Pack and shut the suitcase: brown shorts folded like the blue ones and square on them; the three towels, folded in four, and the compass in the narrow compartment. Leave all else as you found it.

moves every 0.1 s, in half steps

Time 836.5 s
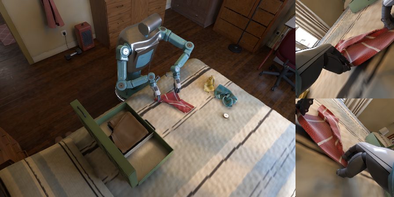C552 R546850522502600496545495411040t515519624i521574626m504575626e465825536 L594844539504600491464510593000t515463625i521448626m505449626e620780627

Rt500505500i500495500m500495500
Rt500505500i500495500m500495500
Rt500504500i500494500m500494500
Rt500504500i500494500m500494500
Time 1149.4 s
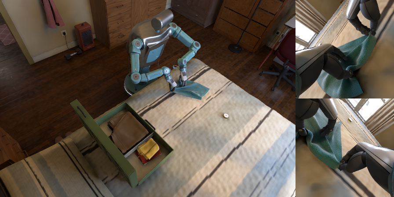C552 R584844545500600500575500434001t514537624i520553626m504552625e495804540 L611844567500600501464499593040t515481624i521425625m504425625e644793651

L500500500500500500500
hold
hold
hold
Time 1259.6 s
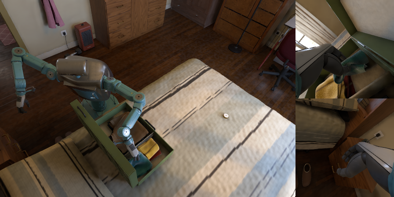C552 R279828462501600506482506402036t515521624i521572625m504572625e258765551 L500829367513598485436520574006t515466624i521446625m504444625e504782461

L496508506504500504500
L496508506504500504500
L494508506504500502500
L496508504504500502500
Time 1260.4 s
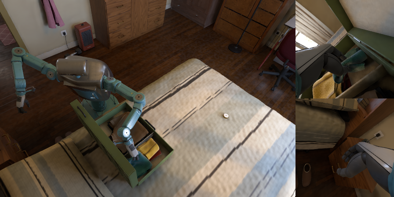C552 R279828462501600506482506402036t515521624i521572625m504572625e258765551 L498833369508599490435512575006t515466624i521446625m504444625e504783461

L496508504504500502500
L496510506504500504500
L498510506504500504500
L498510504504500504500
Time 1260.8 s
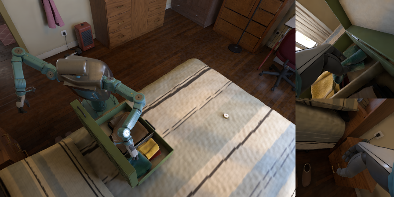C552 R279828462501600506482506402036t515521624i521572625m504572625e258765551 L497835370506600493435509575006t515466624i521446625m504444625e504783461

L496510504504500502500
L496508504504500502500
L496506504504500502500
L498504502
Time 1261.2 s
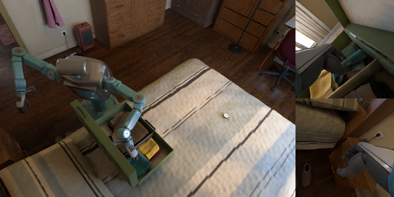C552 R279828462501600506482506402036t515521624i521572625m504572625e258765551 L496837371504600496435506575006t515466624i521446625m504444625e504784461

hold
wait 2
Lt501485495i499509496m500505498
Lt501493498i499501499m500499500
L502500500500502502500t500503500i500490500m500491500
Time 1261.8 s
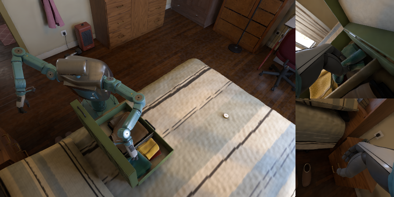C552 R279828462501600506482506402036t515521624i521572625m504572625e258765551 L496837371504600496435505575007t515467624i521446625m504444625e504784461

L502500498t500507500i500487500m500488500
Lt500508500i500488500m500489500
L500498498502500500500t500507500m500495500
Lt500503500i500498500
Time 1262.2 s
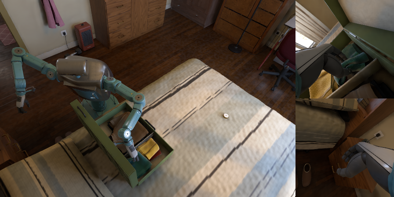C552 R279828462501600506482506402036t515521624i521572625m504572625e258765551 L496837371503600497435504576028t515475624i521431625m504431625e504784461

Lt500500501
L502500500t500499500
L502500500500500502500t500499500
hold
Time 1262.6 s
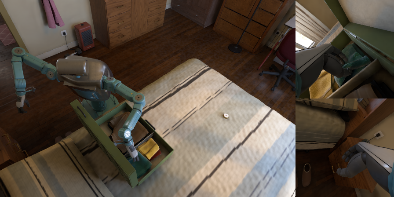C552 R279828462501600506482506402036t515521624i521572625m504572625e258765551 L496837371502600497435504576028t515474624i521432625m504431625e504784461

L502500498
Le498494498
hold
hold
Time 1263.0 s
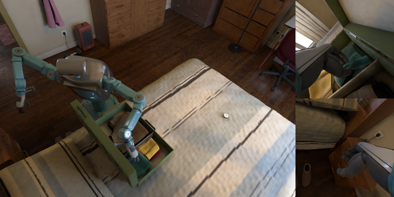C552 R279828462501600506482506402036t515521624i521572625m504572625e258765551 L497837371502600497435504576028t515474624i521432625m504431625e504783461

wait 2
L498498502
L498494504
L498492504
L496490504502500500500
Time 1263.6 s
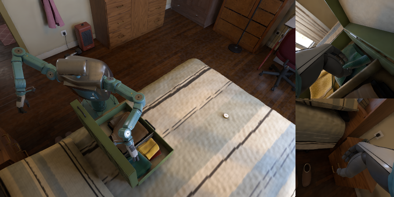C552 R279828462501600506482506402036t515521624i521572625m504572625e258765551 L496836371502600497435504576028t515474624i521432625m504431625e504783461

L494490504
L494490506
L496492506
L496492506
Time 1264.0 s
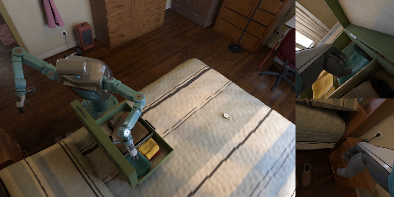C552 R279828462501600506482506402036t515521624i521572625m504572625e258765551 L495834373502600498435503576028t515474624i521432625m504431625e505782462

L494494508500498498500
L494494508
L494494508500500500500
L494494508
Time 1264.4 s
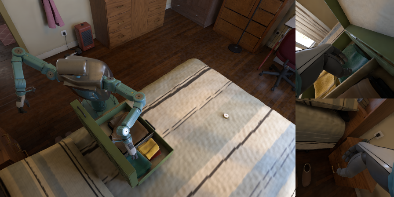C552 R279828462501600506482506402036t515521624i521572625m504572625e258765551 L494832374503600497435504576028t515474624i521432625m504431625e505782462

L494496510
L492498510
L492498508
L492496508
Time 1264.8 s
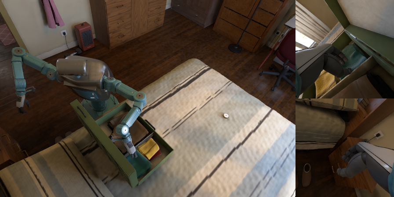C552 R279828462501600506482506402036t515521624i521572625m504572625e258765551 L492832376502600497435504576025t515472624i521432625m504431625e506782463

L492496510t500503501
L494496510
L494498508
L494498508
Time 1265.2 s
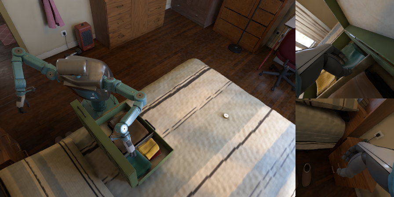C552 R279828462501600506482506402036t515521624i521572625m504572625e258765551 L491831378502600497435504576028t515474625i521432625m504431625e506782464

L494498508
L496498506
hold
hold
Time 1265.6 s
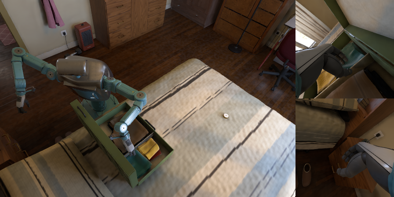C552 R279828462501600506482506402036t515521624i521572625m504572625e258765551 L490831379502600497435504576028t515475625i521432625m504431625e507782465

L500488504
L500474506502500502500
L502458510
L505450510502500502500
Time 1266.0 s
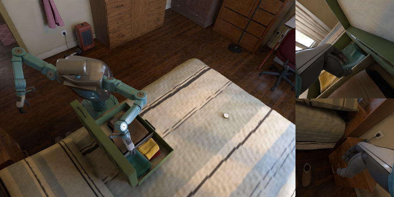C552 R279828462501600506482506402036t515521624i521572625m504572625e258765551 L490827380502600498435502576028t515475625i521432625m504431625e507781465

L514448505504500502500e502482506
L522450497504500502500e498480502
L526450493504500502500
L528450493
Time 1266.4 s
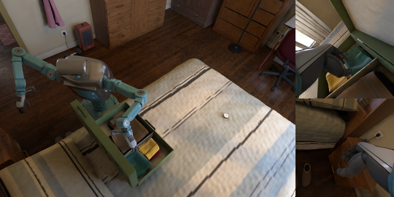C552 R279828462501600506482506402036t515521624i521572625m504572625e258765551 L494815380500600501435499576028t515475625i521432625m504431625e507778466

L528448495502500502500
L526450495502500502500
L522460495502500502500
L518470495
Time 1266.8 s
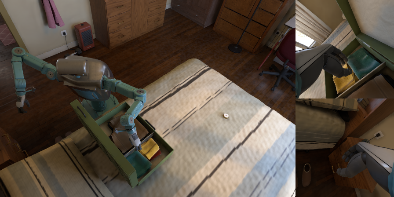C552 R279828462501600506482506402036t515521624i521572625m504572625e258765551 L499805379498600502435497576028t515475625i521432625m504431625e505775465

L510484496502500500500
hold
L500500500
hold
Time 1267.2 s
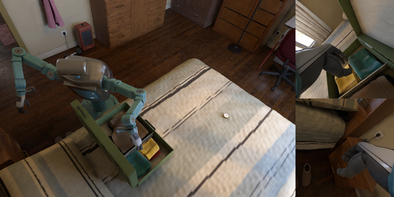C552 R279828462501600506482506402036t515521624i521572625m504572625e258765551 L501803379498600503435496576028t515475625i521432625m504431625e505774464

B499501500
B495503500
B489509500
B481515500
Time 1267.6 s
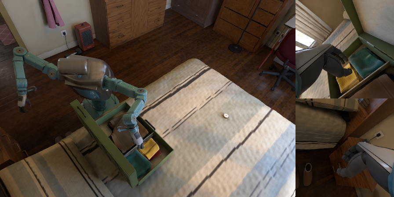C552 R282829465501600507482507402036t515521624i521572625m504572625e260765553 L504802382498600503435496576028t515475625i521432625m504431625e507774466

B473521500
B466526500
B460531500
B455535500
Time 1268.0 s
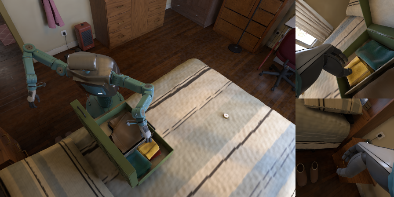C552 R297829478501600507482507402036t515521624i521572625m504572625e273765565 L518803395498600503435496576028t515475625i521432625m504431625e520774478

B451538499
B449540499
B448541500
L500500500 B447541500
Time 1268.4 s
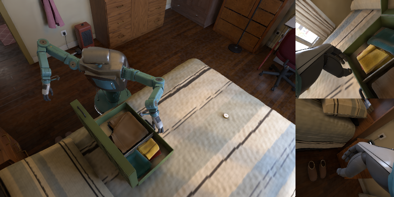C552 R318828498501600506482506402036t515521624i521572625m504572625e295765583 L540803414498600503435496576028t515475625i521432625m504431625e541774497

B448540500
B450538500
B454536500
B458533499
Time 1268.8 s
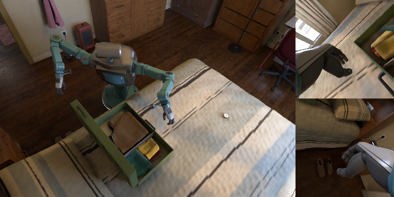C552 R339828516501600506482506402036t515521624i521572625m504572625e315765602 L560802432498600503435496576028t515475625i521432625m504431625e562774515

B464528499
B470523500
B477518500
B485512500
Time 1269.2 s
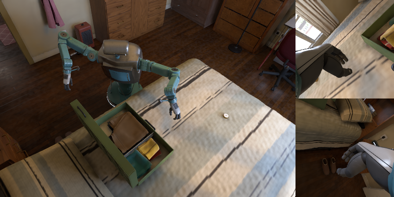C552 R349828526501600506482506402036t515521624i521572625m504572625e328765614 L571802442498600503435496576028t515475625i521432625m504431625e575774527

B493505500
B496503500
B491507500
B483514500
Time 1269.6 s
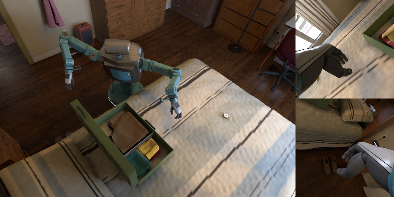C552 R353829529501600507482507402036t515521624i521572625m504572625e331765617 L574803445498600503435496576028t515475625i521432625m504431625e578774529

B474522500
B466528500
B460532500
B455536500
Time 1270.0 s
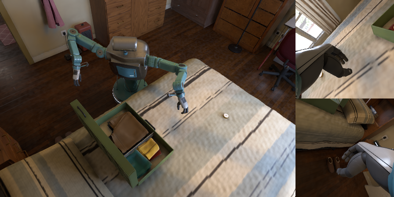C552 R368828542501600506482506402036t515521624i521572625m504572625e345765628 L590802458498600503435496576028t515475625i521432625m504431625e592774541

B452539500
B450541500
B449542500
B449542500
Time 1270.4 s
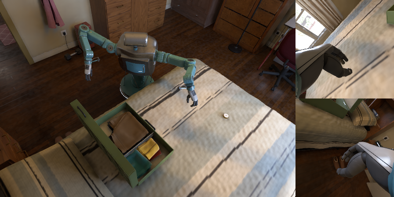C552 R390828560501600506482506402036t515521624i521572625m504572625e367765646 L612802476498600503435496576028t515475625i521432625m504431625e613774559

B450541500
B454538500
B459534500
B464529500
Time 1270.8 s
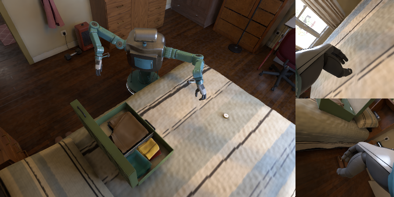C552 R410828577501600506482506402036t515521624i521572625m504572625e387765663 L631802493498600503435496576028t515475625i521432625m504431625e634774576

B470524500
B478518500
B486511500
B494505500
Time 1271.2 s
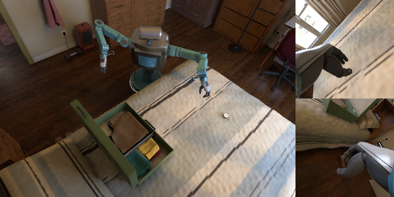C552 R418828584501600506482506402036t515521624i521572625m504572625e397765672 L640803500498600503435496576028t515475625i521432625m504431625e644774585

hold
hold
hold
hold
hold
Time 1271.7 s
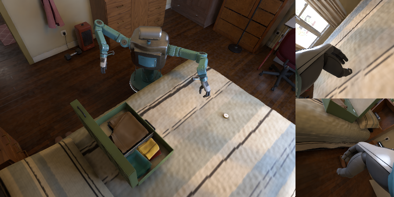C552 R418828584501600506482506402036t515521624i521572625m504572625e397765672 L639802500498600503435496576028t515475625i521432625m504431625e644774585

hold
L514506501496498500500t500505499i500495500m500496500
L530512503494494500500t500510499i500490500m500490500
L546520504490490500500t500515500i500485500m500485500
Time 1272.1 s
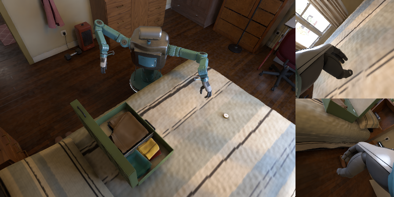C552 R418828584501600506482506402036t515521624i521572625m504572625e397765672 L644804500498600500433499574041t515481624i521425625m504425625e645775587

L556524505488490497500t500517500i500483500m500483500
L562526505486488497500t500516500i500484500m500484500
L562526505486488497500t500511500
L560526505486488497500
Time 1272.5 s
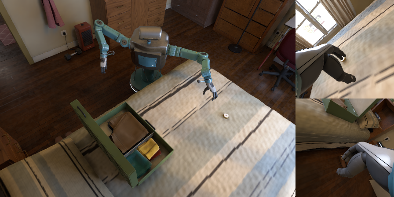C552 R418828584501600506482506402036t515521624i521572625m504572625e398765672 L655809501500600491428506569074t515497624i521408625m504408625e650780592

L560526505486488499500
L560526505486488499500
L562528503486488497500
L558532501486486499500
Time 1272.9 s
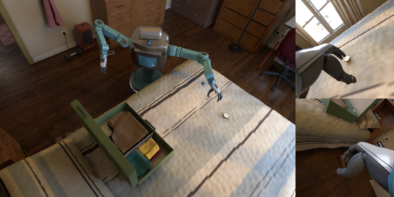C552 R418828584501600506482506402036t515521624i521572625m504572625e398765672 L669815501502598480421514560078t515500624i521407625m504406625e653785597

L556536501486486501500
L556536499486486501500
L556536499486484501500
L556538499486484501500
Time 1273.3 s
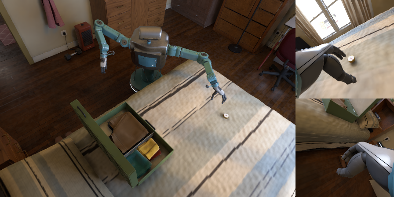C552 R418828584501600506482506402036t515521624i521572625m504572625e398765672 L680822501503596472416518551078t515500624i521407625m504406625e654787600

L554538499486486501500
L544530498488488501500
L532522500492490502500
L518510499
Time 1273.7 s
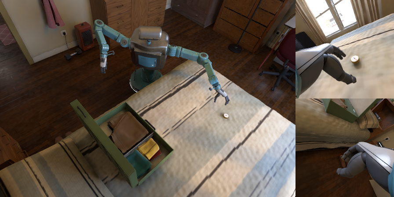C552 R418828584501600506482506402036t515521624i521572625m504572625e398765672 L690829500505593464411520541078t515500624i521407625m504406625e654789600

L506504498498498500500
hold
L500500500
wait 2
L498500500
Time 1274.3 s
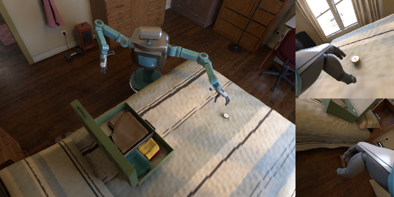C552 R418828584501600506482506402036t515521624i521572625m504572625e397765672 L690829500505593464411521540078t515500624i521407625m504406625e654789600

L498500498
hold
hold
hold
B502502500
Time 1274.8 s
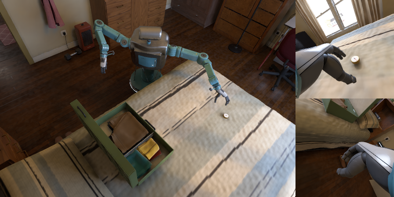C552 R418828584501600506482506402036t515521624i521572625m504572625e397765672 L690829500505593464411521540078t515500624i521407625m504406625e654789600

B507507500
B510512500
B508510500
hold
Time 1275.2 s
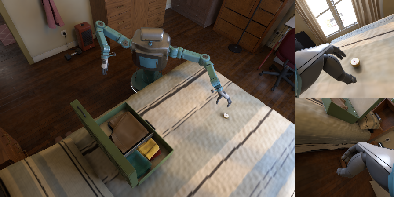C552 R422828580501600507482507402036t515521624i521572625m504572625e401765668 L694829495505593464411520540078t515500624i521407625m504406625e657789596

hold
hold
hold
L500500500
hold
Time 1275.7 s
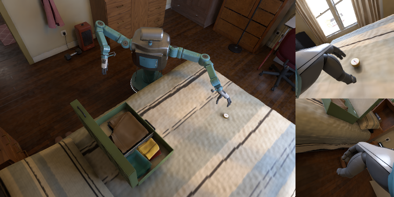C552 R421828580501600506482506402036t515521624i521572625m504572625e401765668 L693829496505593464411521540078t515500624i521407625m504406625e657789596

hold
hold
R500506500e504494498 L500506498e500512498
R500516498e510486495 L500516498502500498500e500530498
R500522498e516484493 L500524500502500498500e502540498
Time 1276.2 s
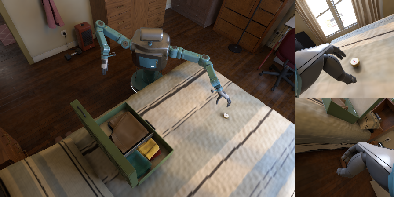C552 R421830580501600506482506402036t515521624i521572625m504572625e401763668 L693830496506593464411521541078t515500624i521407625m504406625e657792595

R500514500e516482497 L500512500498500502500e502540502
Re512484501 L500502502498500502500e502526504
Le500514502
hold
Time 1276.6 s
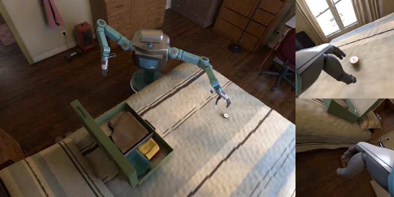C552 R421832580501600506482506402036t515521624i521572625m504572625e404760667 L693832496505593464411521540078t515500624i521407625m504406625e657797596

hold
L500500500
L502502498498498502500t500498500i500501500m500501500
L506502492496496504500t500493500i500505500m500503500
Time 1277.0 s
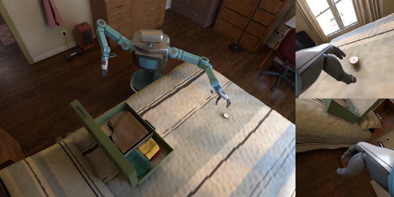C552 R421832580501600506482506402036t515521624i521572625m504572625e404760667 L694832495505593463410520539077t515499624i521407625m504407625e657797596

L513506487494492506500t500498500i500501500m500501500
L517508483490488505500t500492500i500505500m500504500
L517510481488486507500t500502500i500499500m500501500
L519510481488486509500t500502500
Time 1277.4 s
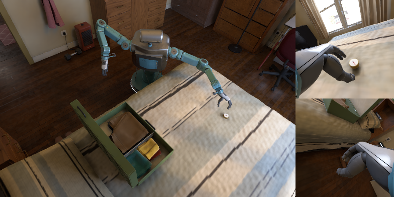C552 R421832580501600506482506402036t515521624i521572625m504572625e404761667 L697834492503590457406518530069t515494625i521410625m504410625e655800592

L519510479488486509500i500498500
L519510479488486507500
L519512479488486507500
L521518477488486507500
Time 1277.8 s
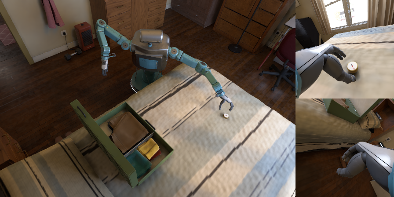C552 R421832580501600506482506402036t515521624i521572625m504572625e404761667 L700836487502587450403514521072t515497624i521409625m504410625e652804586

L521522473488484507500
L521524473488484507500
L519522475488486505500
L515518481490490504500
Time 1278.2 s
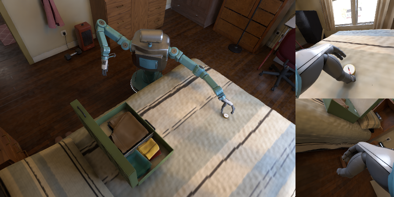C552 R421832580501600506482506402036t515521624i521572625m504572625e404761667 L705840482503582443401510509073t515497624i521409625m504410625e645806577

L509512486494494502500
hold
hold
hold
hold
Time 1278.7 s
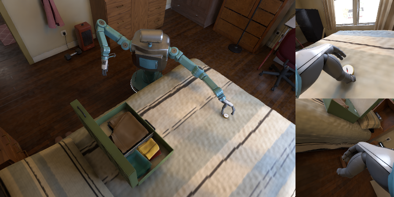C552 R421832580501600506482506402036t515521624i521572625m504572625e404761667 L706842480504581441401509506073t515497624i521409625m504410625e643807573

hold
L500502500
L500506500
L500510500
L500512500
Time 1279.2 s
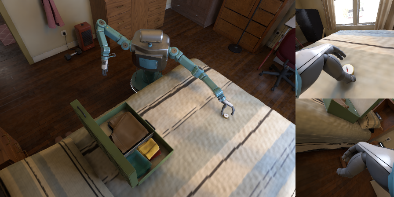C552 R421832580501600506482506402036t515521624i521572625m504572625e404761667 L706843480504581441401509506073t515497624i521409625m504410625e642807573

L500512500
L500512500
L500512500
L500512500500498502500
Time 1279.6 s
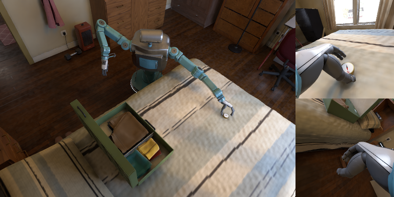C552 R421832580501600506482506402036t515521624i521572625m504572625e404761667 L706846480504581441401509506073t515497624i521409625m504410625e642808573

L500512502
L500510500500500500500
L502512500
L500512500
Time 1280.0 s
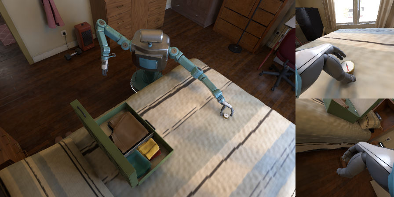C552 R421832580501600506482506402036t515521624i521572625m504572625e404761667 L706848480504581441401509506073t515497624i521409625m504410625e641808572

L500510500
L500508500
L500506500
hold
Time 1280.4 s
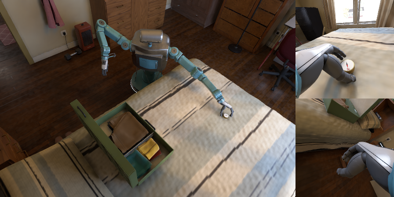C552 R421832580501600506482506402036t515521624i521572625m504572625e404760667 L706850480504580441401509506073t516497624i521409625m504410625e640809572

hold
Lt499498500i500502500m500502500
Lt499492500i500508500m500508500
Lt499488500i500512500m500512500
Lt499488500i500512500m500512500
